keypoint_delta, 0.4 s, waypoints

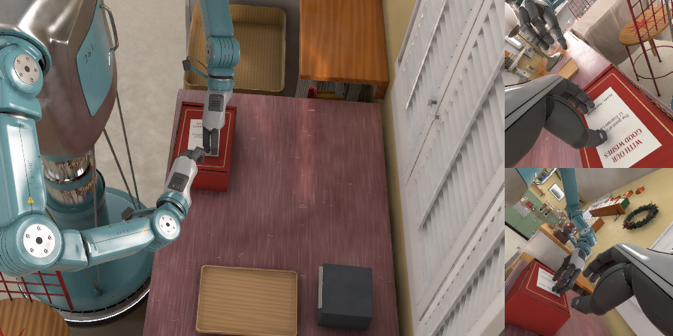R -57 1279 913, 22 74 63, 25 -67 70, 40, tips 15 20 125, 21 74 126, 4 75 125. L -17 1366 1072, 0 100 -2, 4 2 100, 43, tips 16 -17 124, 22 -76 126, 4 -76 125. Base. Camera 2224, 5 81 59, 100 -6 0

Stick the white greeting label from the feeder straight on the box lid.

R500500500498503498501497504t500500500i500500500m500500500 L499497501500500496500500505t499499500i500500500m500499500 B500500500
